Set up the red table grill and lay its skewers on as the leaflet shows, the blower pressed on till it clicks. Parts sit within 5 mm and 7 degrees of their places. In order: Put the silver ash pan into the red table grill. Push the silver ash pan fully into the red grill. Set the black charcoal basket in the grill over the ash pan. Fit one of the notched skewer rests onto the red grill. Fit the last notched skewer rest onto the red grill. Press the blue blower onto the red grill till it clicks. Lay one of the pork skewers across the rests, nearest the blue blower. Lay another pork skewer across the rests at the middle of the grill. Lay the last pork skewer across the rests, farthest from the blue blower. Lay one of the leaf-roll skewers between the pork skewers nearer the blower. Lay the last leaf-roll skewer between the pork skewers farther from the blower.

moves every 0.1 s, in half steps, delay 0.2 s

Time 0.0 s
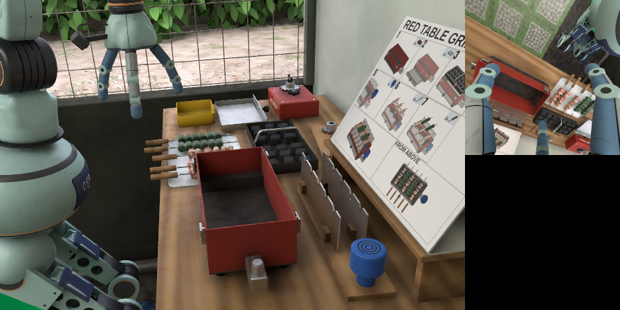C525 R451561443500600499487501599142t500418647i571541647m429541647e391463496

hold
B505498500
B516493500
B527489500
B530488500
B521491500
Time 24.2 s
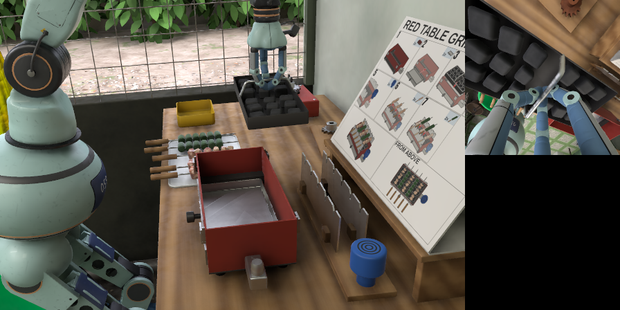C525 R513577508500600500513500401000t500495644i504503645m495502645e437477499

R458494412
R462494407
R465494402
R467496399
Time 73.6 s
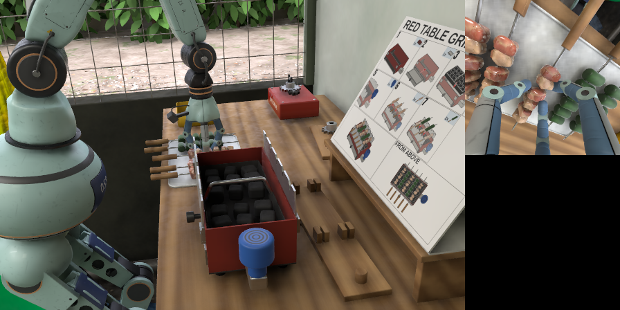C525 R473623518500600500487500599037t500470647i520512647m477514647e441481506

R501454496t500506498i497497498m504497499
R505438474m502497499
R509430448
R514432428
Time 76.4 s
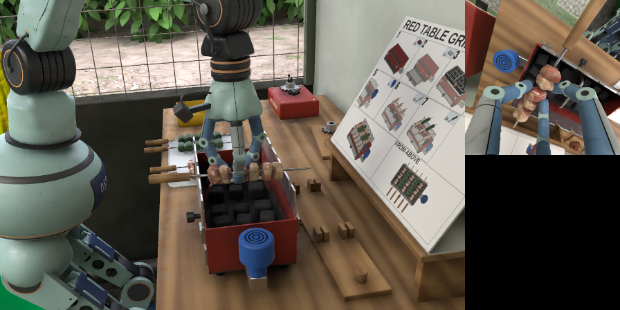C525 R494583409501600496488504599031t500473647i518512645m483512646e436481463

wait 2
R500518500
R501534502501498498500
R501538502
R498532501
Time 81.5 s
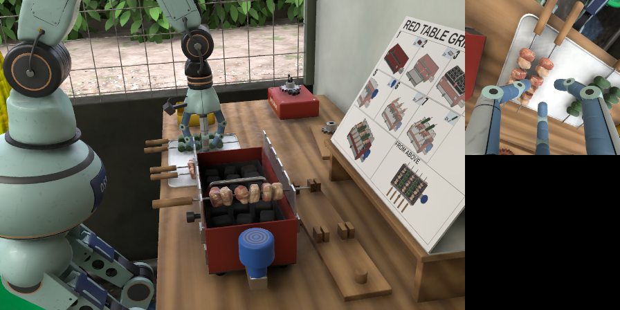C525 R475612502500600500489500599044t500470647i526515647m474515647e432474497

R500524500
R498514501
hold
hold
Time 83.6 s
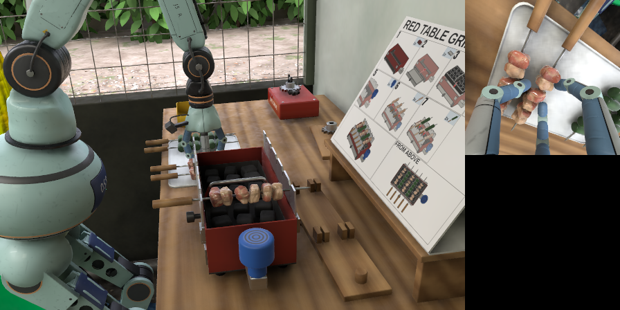C525 R474623502500600500488500599044t500470647i526515647m474515647e442480498

Ri495497499m500499499
Rt500506498i496497498m504497498
Rt500509497i495496497m506496497
R500488500
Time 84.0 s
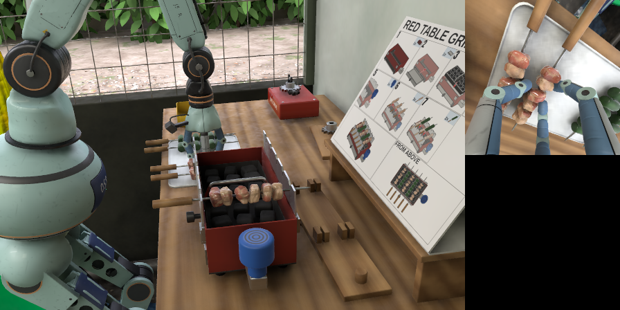C525 R474623502500600500488500599036t500471647i521513647m478513647e442480498

R500466500t500507498m504496498
R503444489i498496499m502496499
R508430469
R514422451498500501500
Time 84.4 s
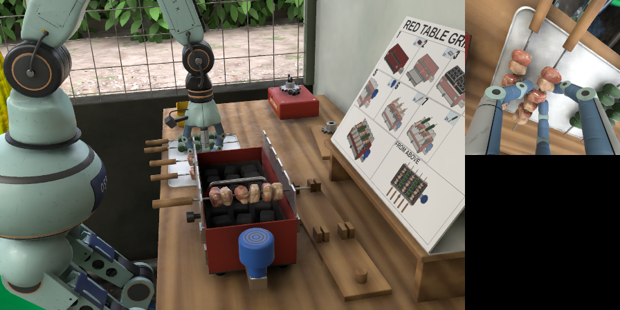C525 R475618502500600500488500599032t500474647i519513645m481513645e439478498

R516422438
R517424431
R518424429
R520424428
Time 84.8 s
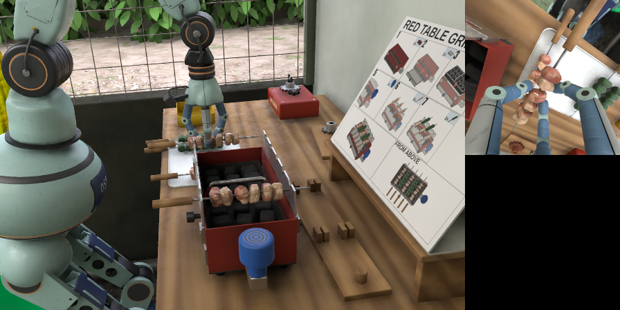C525 R477602490500600499488501599032t500474647i519513646m481513646e426471494

R520426426498500501500
R520436422496500501500
R522452413
R524472404
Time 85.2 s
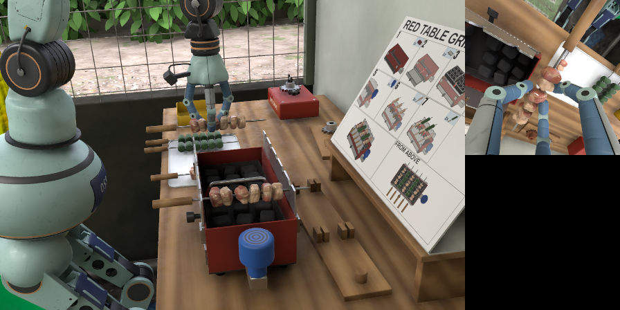C525 R481585474500600499488501599032t500474647i519513646m481513646e417467491

R525494400498500499500
R526506398496500499500i499496499m501496499
R525510400
R522512411
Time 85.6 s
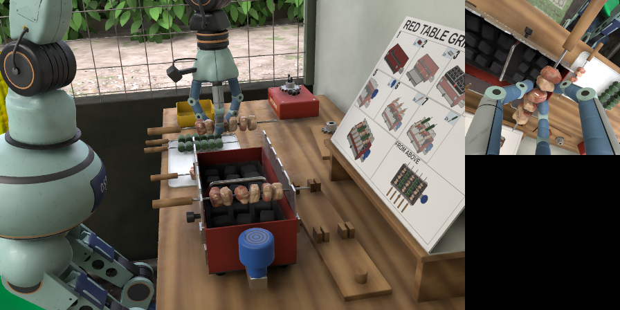C525 R486581453500600498488502599032t500474647i519513646m481513646e420468486

R517510433498500499500
R510506460
hold
hold
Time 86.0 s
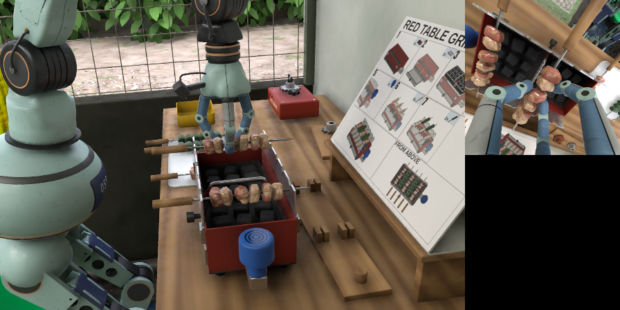C525 R490583436500600497488503599032t500473647i519513646m481513646e428473478

R500500500498500501500m500496499
R500500500
hold
hold
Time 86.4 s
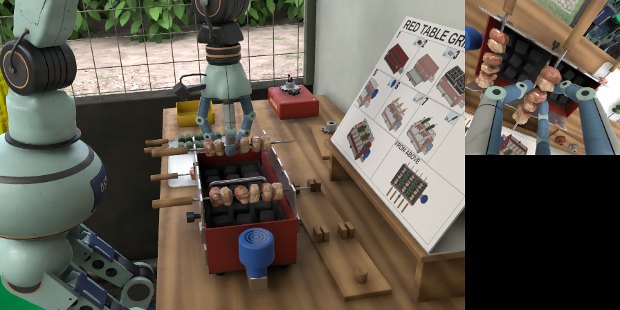C525 R491583435500600496488504599032t500473647i519513646m481513646e429473477

hold
R500518500499500498500
R499534498
R499538498499500498500
R500532500
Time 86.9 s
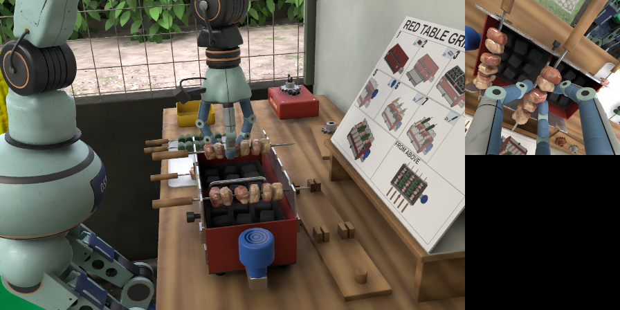C525 R491586435501600496488505599032t500473647i519513646m481513645e430474477

R500528500
R500524500t500506498i500496499m500497500
R500514500t500502499i500499500m500499500
Rt500499500i501501500m499500500
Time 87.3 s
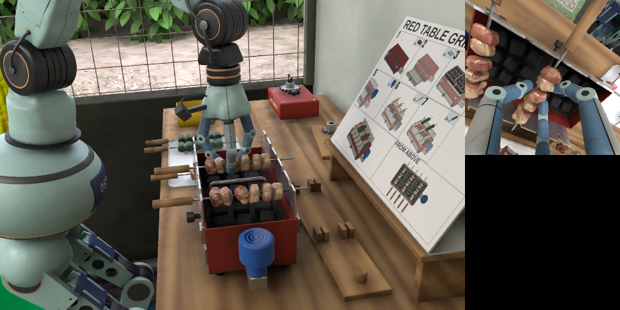C525 R491593435501600495488505599032t500474647i519513646m480513646e433476475

Rt500497500i503502500m497501500
Rt500495500i505502500m495502500
Rt500492499i510504500m490505500
Ri508503501m492504501
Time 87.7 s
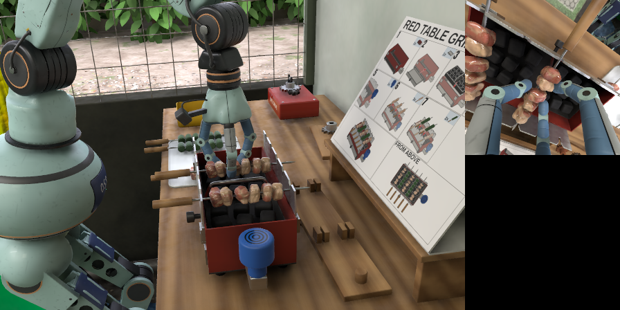C525 R491594435501600495488505599037t500471647i520514646m479514646e433476475

Rt500497500i506502501m495502501
hold
R501500502t500501500m499500500
hold
hold
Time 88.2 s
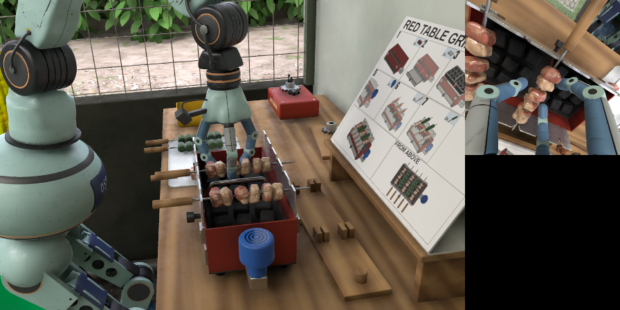C525 R491594435501600495488505599054t500464647i529518647m470518647e433476475

hold
R500478500t500503499i497498499m503498499
R497458505t500505499i494496498m506496498
R491450529502500499500t500502500i498498500m502498500
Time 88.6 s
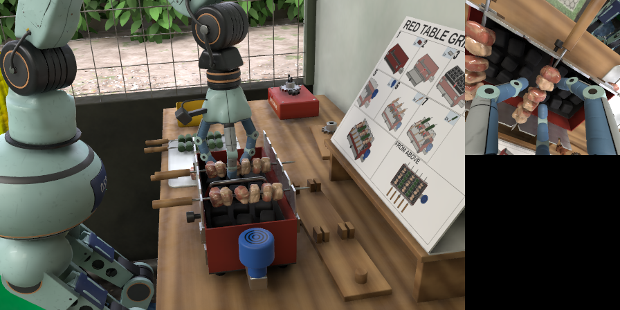C525 R491593435501600495488505599054t500465647i530518647m470518647e433476475

R486456557t500503499i496497499m504497499
R481474582t500499501i503502501m498501501
R478494595502500501500i503502501
R475512598t500498501m497502501
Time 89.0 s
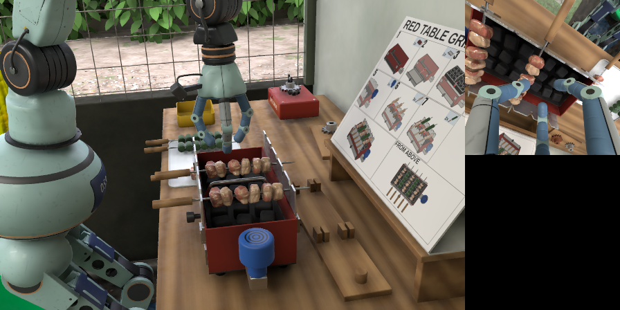C525 R489584443502600496488504599044t500469646i525514646m474514645e427472480

R476526596503500503500
R477536593
R479542593504500501500
R478550587
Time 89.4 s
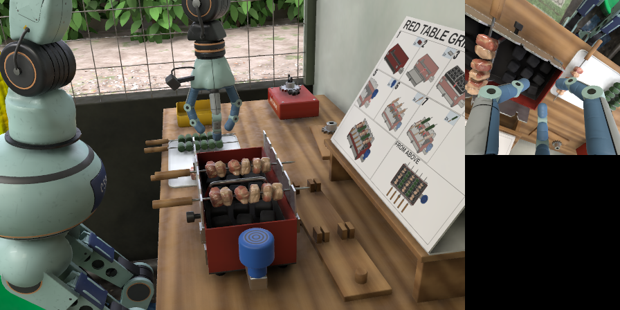C525 R483587465501600497488503599049t500467647i528516647m472516646e421468487

R478558580
R481568569502500501500
R486574556
R491566536
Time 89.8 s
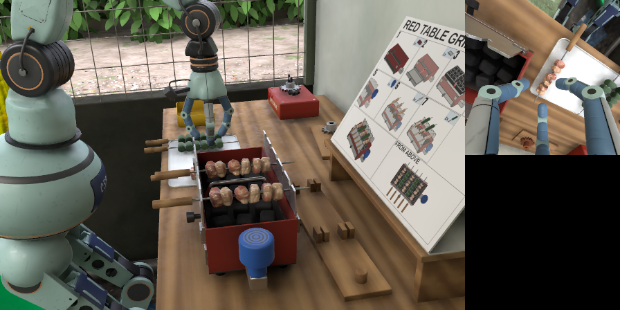C525 R479599483500600498488502599050t500467647i529516647m472516646e422469491

R495550520
R498526509502500499500
hold
hold
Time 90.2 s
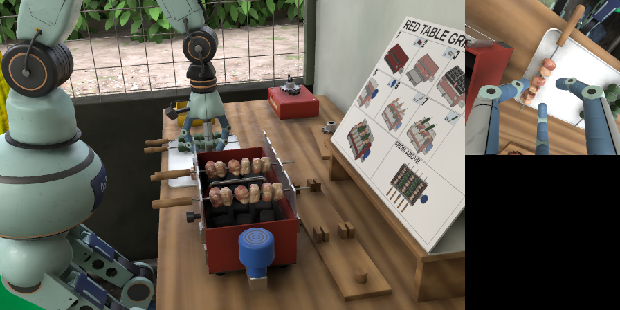C525 R477612491500600499488501599050t500467647i529516647m472516646e433474493

hold
hold
R498518499
R498534499500498500500
R498538499
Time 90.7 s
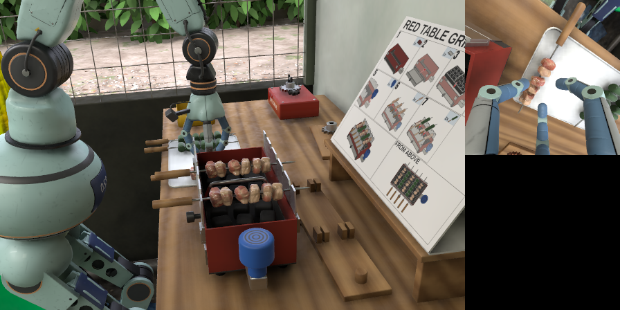C525 R477612491500600500488500599050t500467647i529516647m472516646e433474493

R500534500
R500530500
R500526500
R500516500
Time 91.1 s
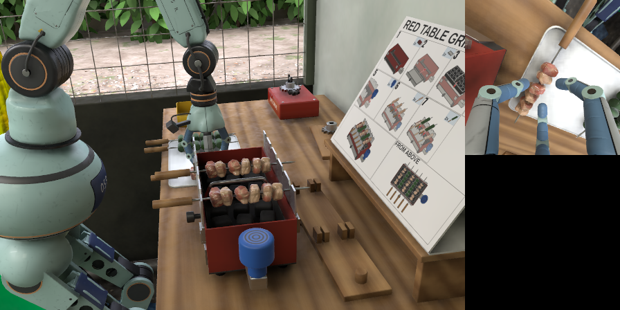C525 R477620490500600500487500599050t500467647i529516647m472516646e440478493

hold
hold
Rt500506500i495497500m505497500
Rt500502500i498499500m501499500
Rt500505498i493496498m506497498
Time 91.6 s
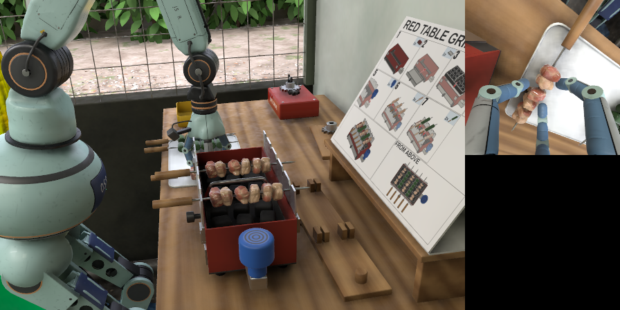C525 R477623490500600500487500599050t500467647i529516647m472516646e443481493

Rt500506500i495497500m504498500
Rt500504500
Rt500498501i502501501m502498501
Rm503497500
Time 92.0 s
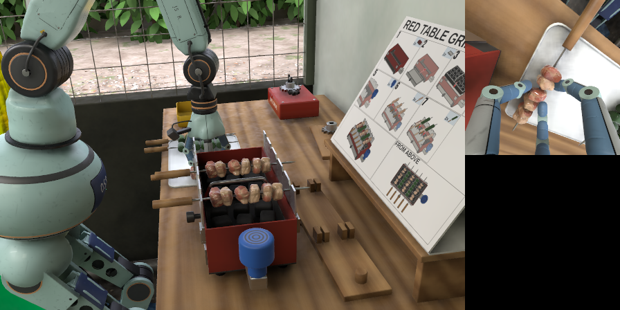C525 R477623490500600500487500599038t500472646i523513646m477514646e443481493

Rm504497500
Rt500505499i495497499m503498499
Rt500508498i492495497m504497498
R500498500t500507498
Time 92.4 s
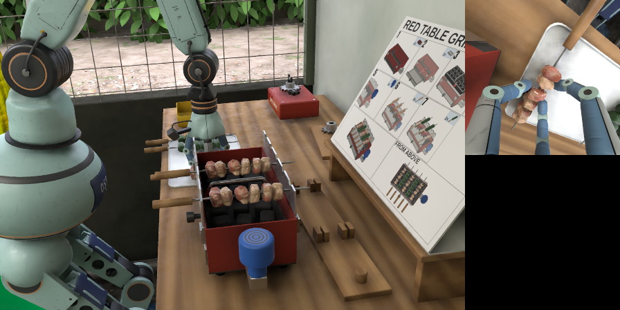C525 R477623490500600500487500599039t500470647i524514647m479512647e443481493

R500478500t500506498i495496498m504496498
R499452498i498497499
R505428486i499497500
R509412473t500506498
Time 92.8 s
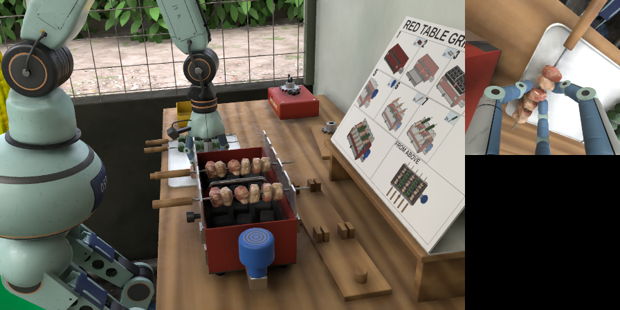C525 R477622490500600500487500599032t500473647i519512645m481512646e441480493

R516406458
R518406452498500501500
R521408447m502495499
R522412444496500499500
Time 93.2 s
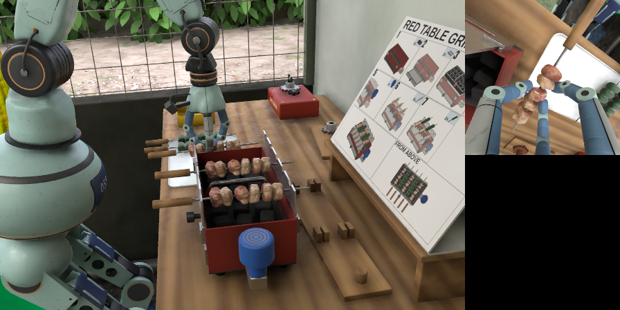C525 R479603485500600500487500599032t500473647i519513646m482512646e427471491

R526430433
R528452426496502501500
R526480433496502501500
R519502449
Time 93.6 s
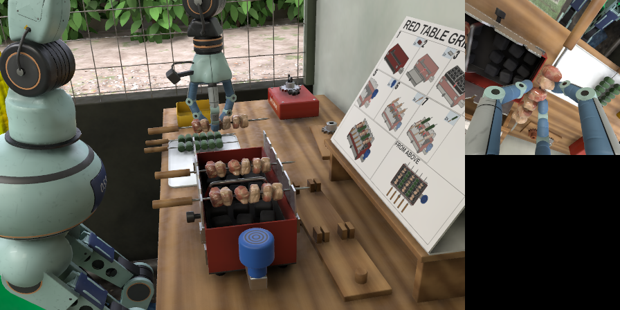C525 R483585472501600498487502599032t500473647i519513646m482512646e418467490

R509508473
hold
hold
hold
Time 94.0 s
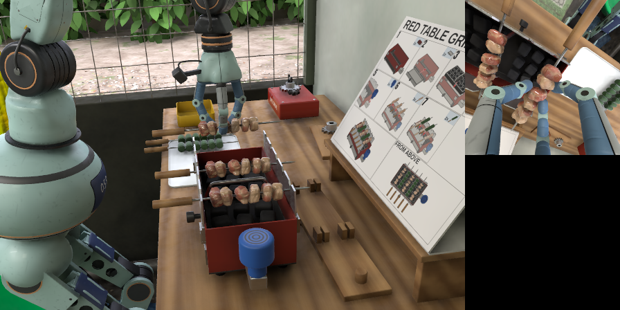C525 R487583461500600496488504599032t500473647i519512646m482512646e421469487

R500500500
Ri500497499m502495498
hold
hold
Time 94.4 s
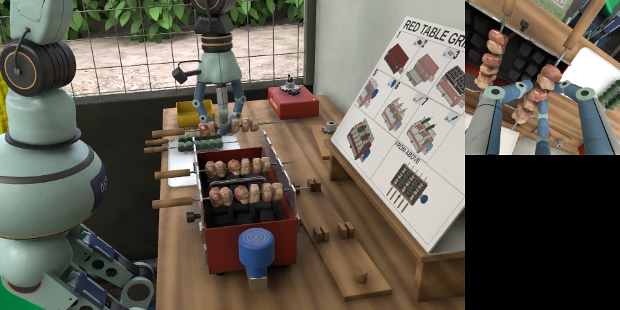C525 R487583461500600496488504599032t500473647i519512646m482512646e421469487

R502516499499500498500
R504534499499500496500
R504538499
R504532499
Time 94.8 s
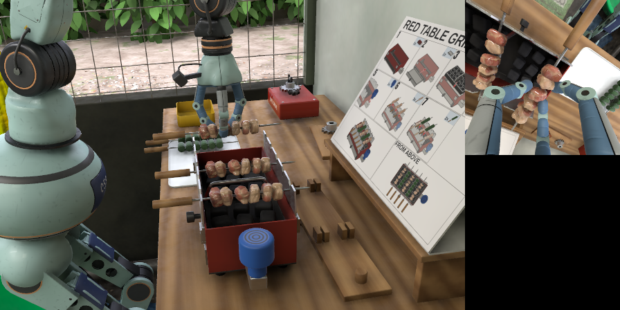C525 R488586460501600496488504599032t500473647i519512646m482512646e422469487

R502526499
R500522500t500505498i500497500m501496499
R500516500t500501500i500499500m500499500
Rt500498500i501500500m499500500
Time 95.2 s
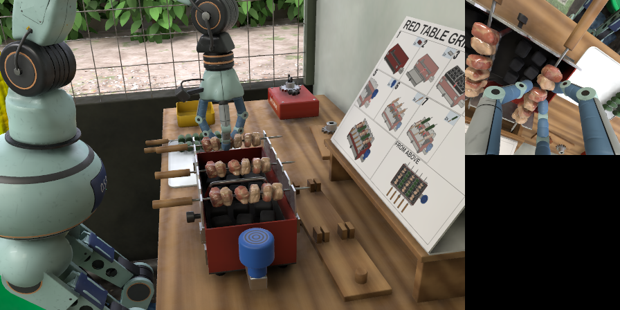C525 R488592460502600496488505599032t500473647i519513646m482512646e426471486

Rt500496500i503501500m497501500
Rt500495500i505502500m495501500
Rt500494500i511505500m488505500
Ri510504500m487505500
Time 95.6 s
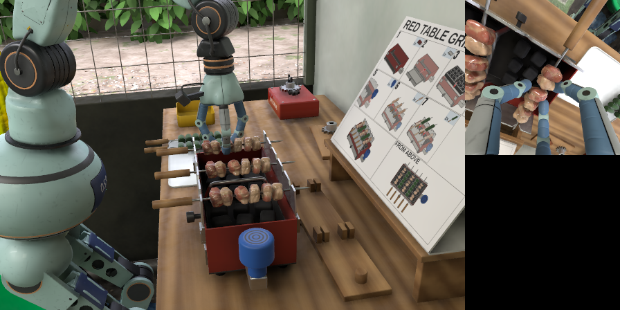C525 R488594460502600496488505599037t500470647i521514646m480514646e428472485

Ri506502500m491503500
Rm498501501
hold
hold
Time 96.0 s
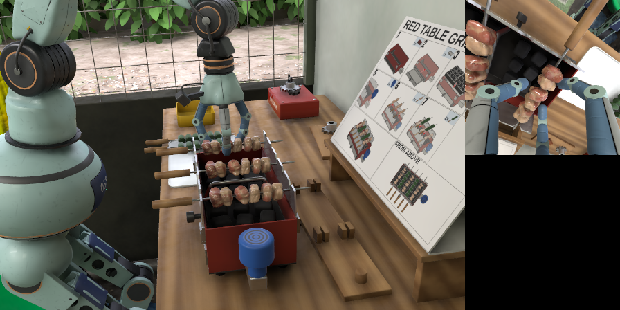C525 R488594460502600496488505599055t500465647i530518646m469518647e428472485

R499500502m501499500
hold
R501500502
hold
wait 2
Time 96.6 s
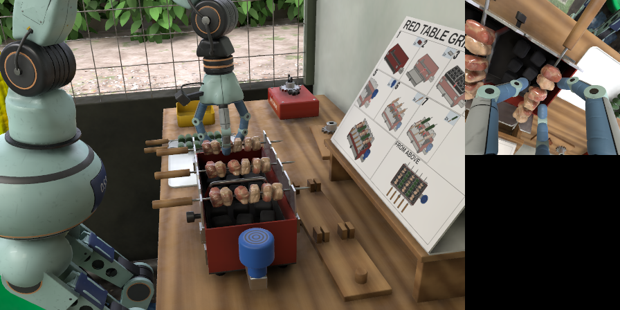C525 R488594461502600496488505599055t500465647i530518646m469518647e427472485

R500478500
R497456505
R489452530
R481462559
R474490581502500501500
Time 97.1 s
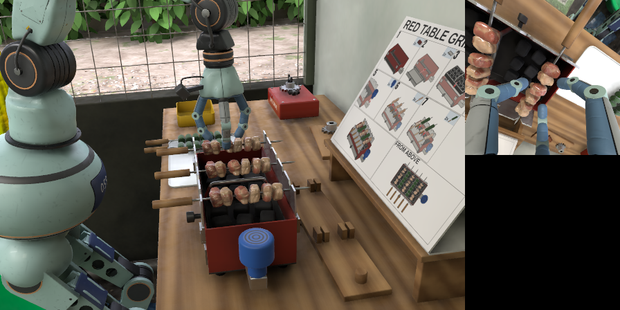C525 R488589461502600496488505599054t500465647i531518646m469518647e424470486

R471518591
R471534593502500501500
R471540591
R471544591502500501500
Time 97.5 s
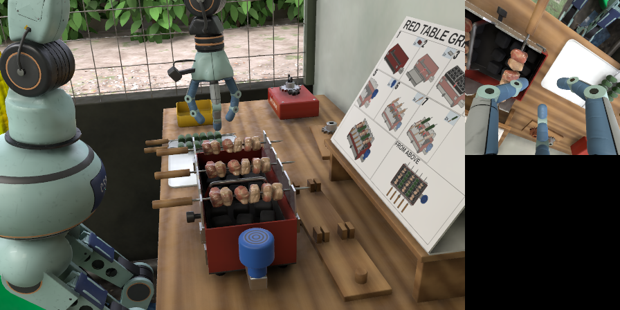C525 R483586477502600496488504599054t500465647i531518646m469517647e417467491

R471544591
R471542593504500501500
R471542593
R471542591
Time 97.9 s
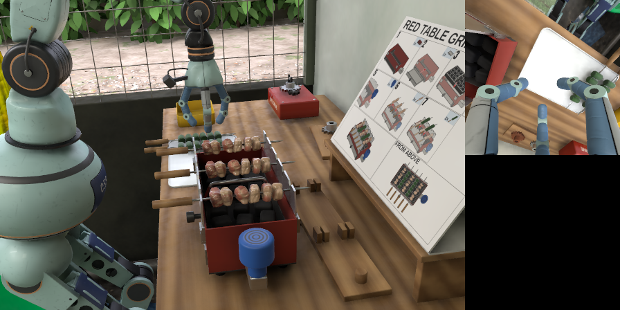C525 R477596497501600497488503599054t500465647i531518646m469517647e419468495

R471542591502498501500
R471544591
R471542586504500501500
R477532570
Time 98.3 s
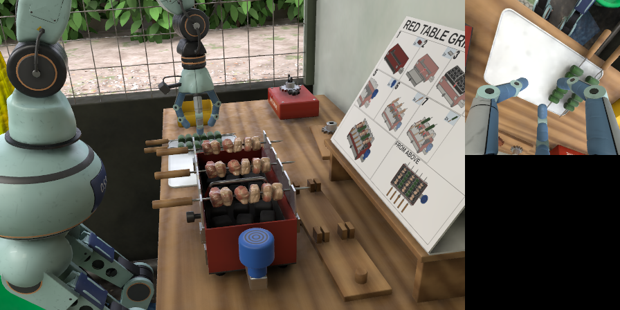C525 R470605518501600498487502599054t500465647i531518646m469517647e424470502

R486522549
R494512524
R498504507
hold
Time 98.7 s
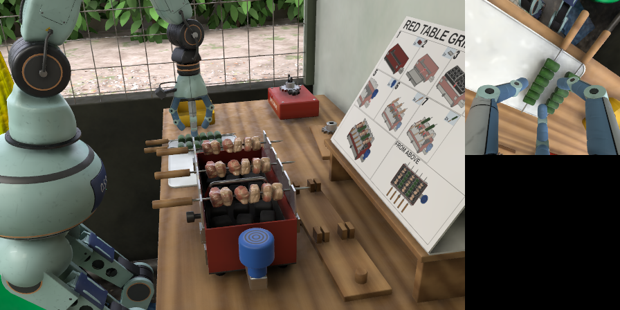C525 R465612533500600499487501599054t500465647i531518646m469517647e429474510

hold
hold
R500518500
R501534502
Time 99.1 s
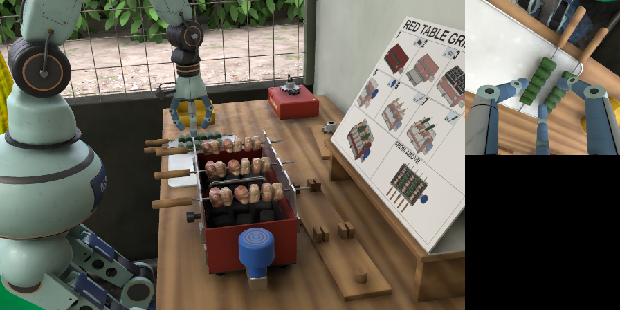C525 R465612534500600500487500599054t500465647i531518646m469517647e429474510

R501538502
R501534502
R498530501500502500500
R500526500
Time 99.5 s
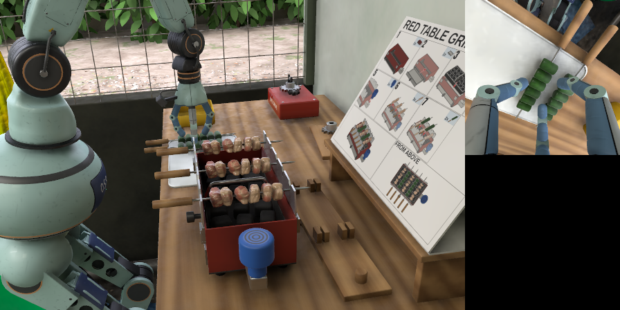C525 R465618534500600500487500599054t500465647i531518646m469517647e434477513

R500516500
hold
hold
Rt500507500i496497501m506497500
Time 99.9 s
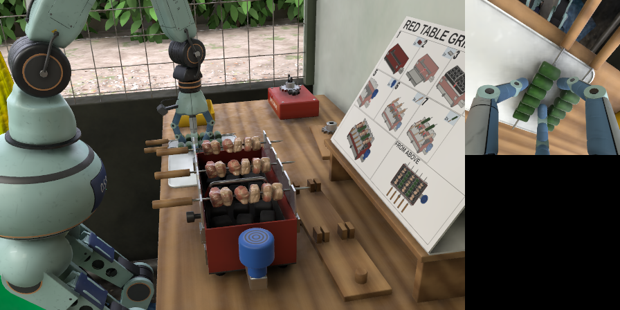C525 R465624534500600500488500599054t500465647i531518646m469517647e438481515

Rt500513500i490494501m511494500
Ri490494500
Rt500498500i495497500m505497500
Rt500504498i497497498m503497498
Rt500508497i496495497m505495497
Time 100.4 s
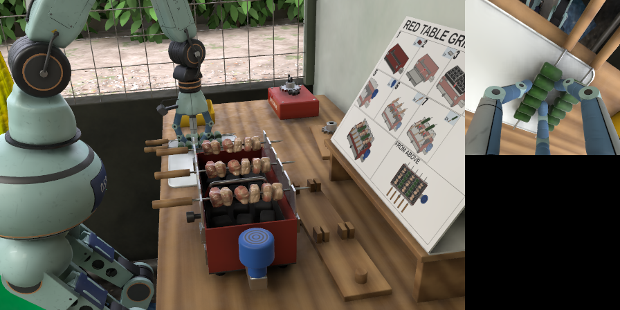C525 R465624534500600500488500599040t500473648i524515648m477515648e438481515

R500498500t500510497i497496498m503496498
R500476500t500508498
R500454494m502495499
R506440467
